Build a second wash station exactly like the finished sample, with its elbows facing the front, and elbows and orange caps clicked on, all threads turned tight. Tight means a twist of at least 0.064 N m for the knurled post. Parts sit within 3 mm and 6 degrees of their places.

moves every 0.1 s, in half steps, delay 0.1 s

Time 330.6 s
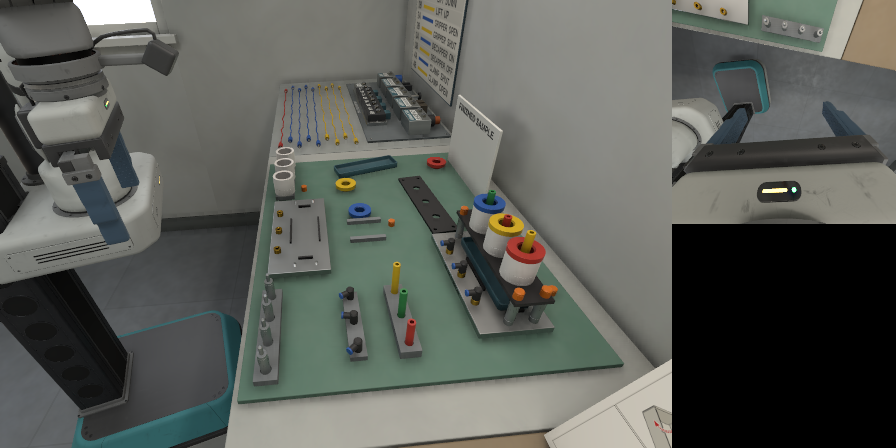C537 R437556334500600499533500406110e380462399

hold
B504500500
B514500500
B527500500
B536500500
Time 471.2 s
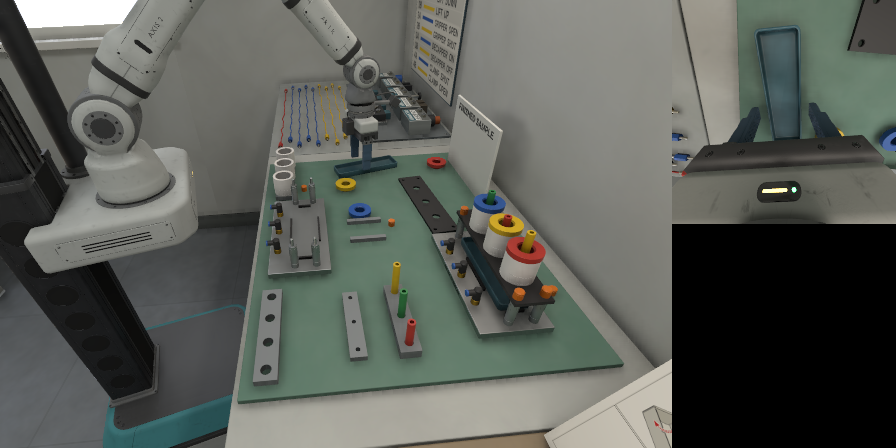C537 R512613469500600500533500406070e450488447

hold
hold
R500500500500500500479
R500500500
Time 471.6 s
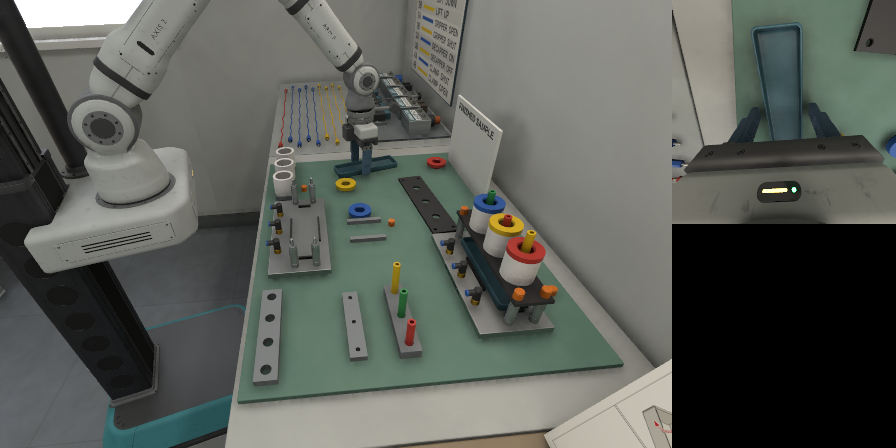C537 R512616469500600500533500406070e451489447

hold
hold
hold
hold
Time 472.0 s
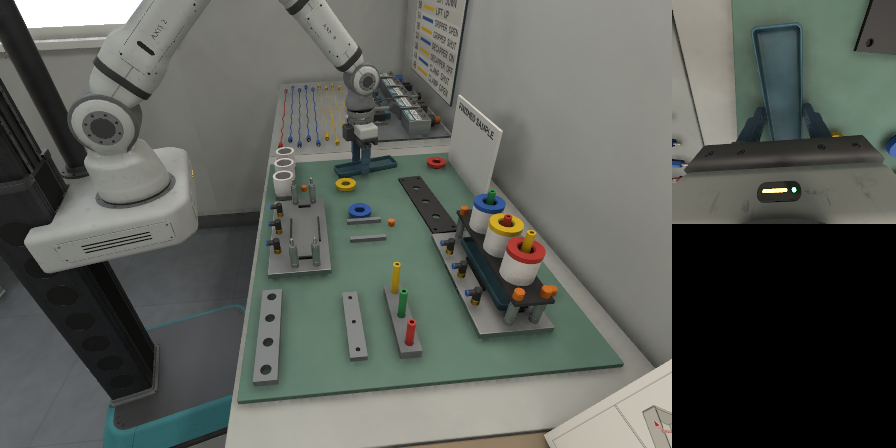C537 R512616469500600500533500406052e451489447

hold
R500500500500500500497
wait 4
R499478496500496500500
R493458485500488500500
R481442456502474499500
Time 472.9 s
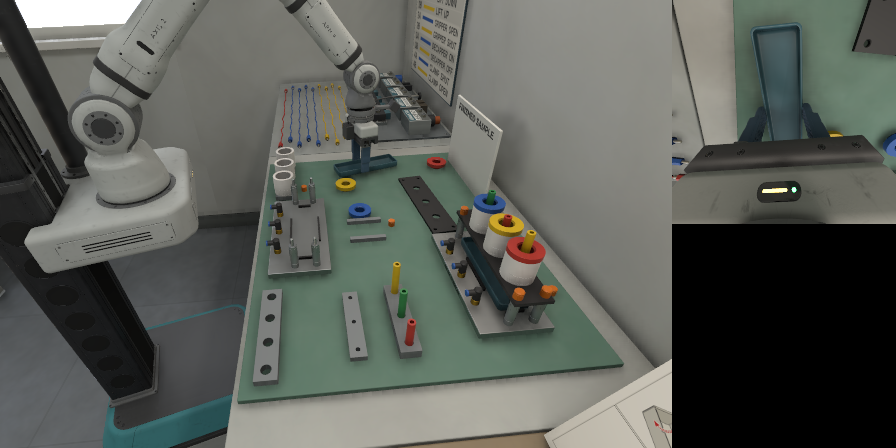C537 R512613469500600500535500406051e451489447

R467442429500460500500
R462442410500452500500
R460446407500450500500
R459450405500450500500
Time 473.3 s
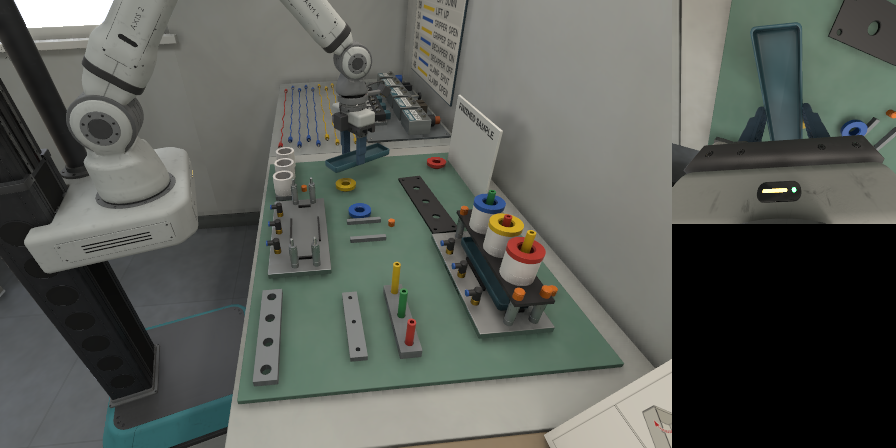C537 R505602455501600500559500420051e442479439

R458454404498448501500
R458464401498448501500
R458478398498450501500
R457490397500450500500
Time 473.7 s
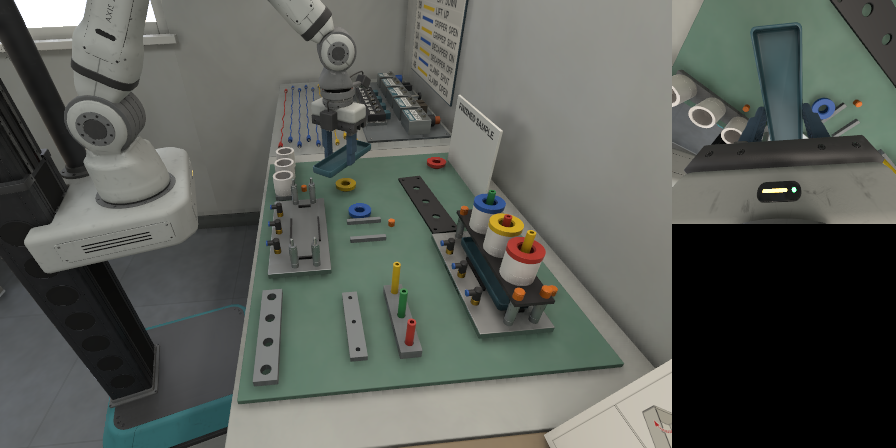C537 R497593435500600501584500446051e430471429

R456496395499450498500
R454500393497450500500
R456500395497450500500
R457500397498450501500
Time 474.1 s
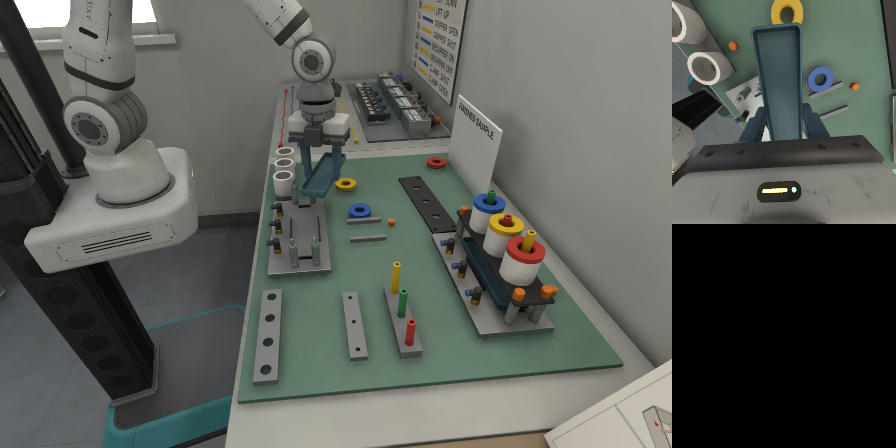C537 R488593414501600500597499478051e423467420

R458504401500452500500
R468520423498464501500
R480540452498478501500
R493556478
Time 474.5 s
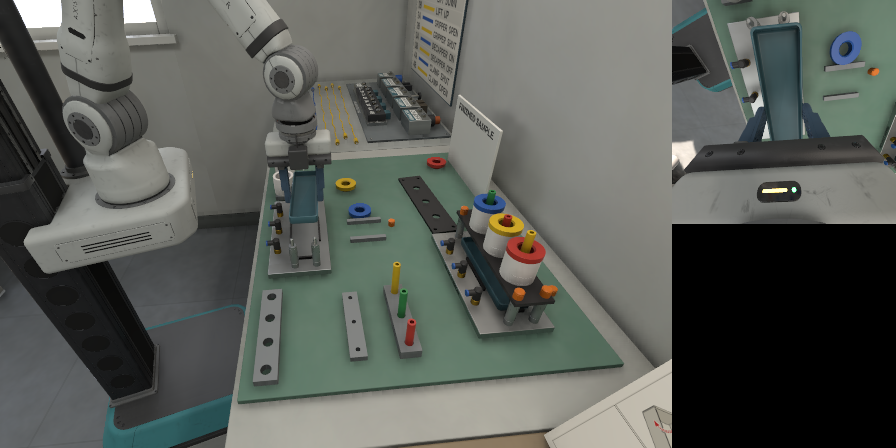C537 R480595396500600500600500506051e420467413

R498560491
R499552498
R498542501499500498500
R500524500
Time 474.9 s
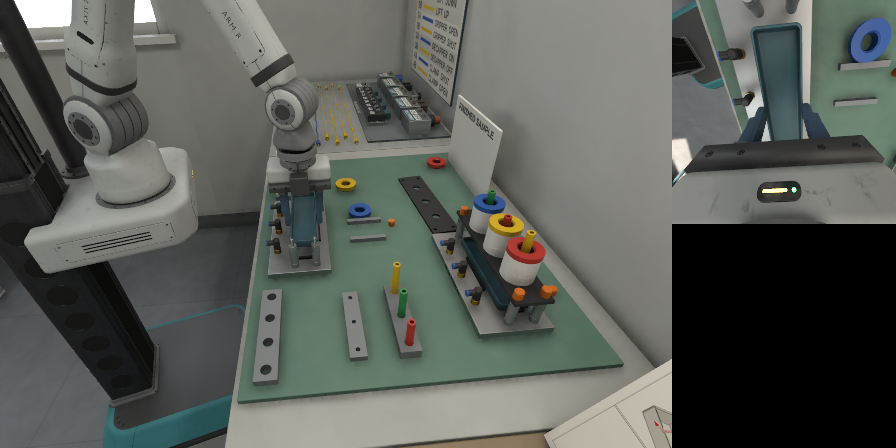C537 R480606394500600500600500509051e428471410

R500508500
hold
hold
hold
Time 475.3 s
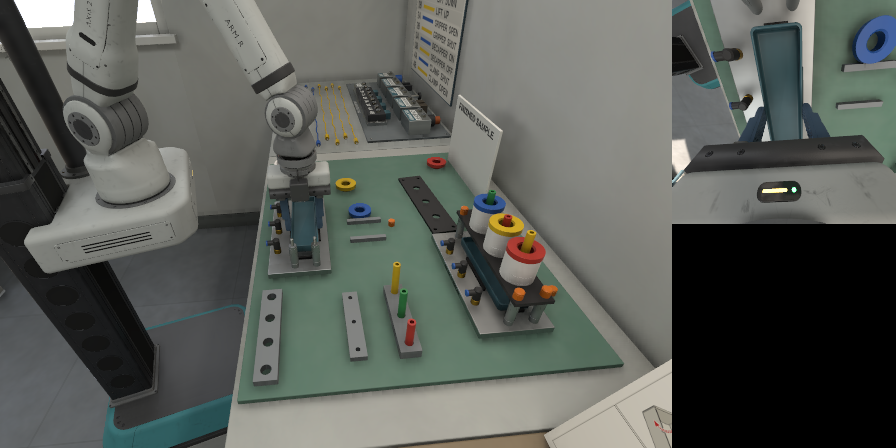C537 R480608394501600500600499509051e430472409

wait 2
R500502500
R500506500
R500510500500498500500
R500512500
R500514500
